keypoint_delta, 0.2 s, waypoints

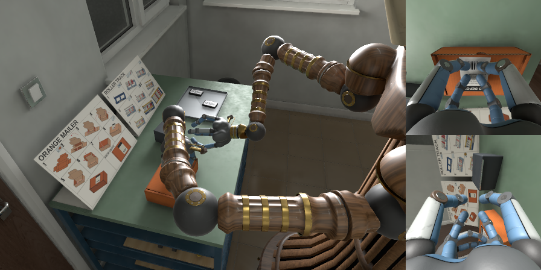R -52 832 940, -91 27 31, -4 68 -73, 45, tips 0 -32 178, 32 0 179, 0 32 179, -32 0 179. L -112 876 756, 0 100 0, 44 0 -90, 28, tips 0 25 179, 24 1 179, 0 -23 178, -23 0 178. Base. Camera 1783, -1 67 74, 100 2 0

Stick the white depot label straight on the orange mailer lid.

R500501500500497503499503496t500500501i500500500m500500500r500500500 L499502500501500496497500504t500499500i501499500m499497502r498499501 B500500500
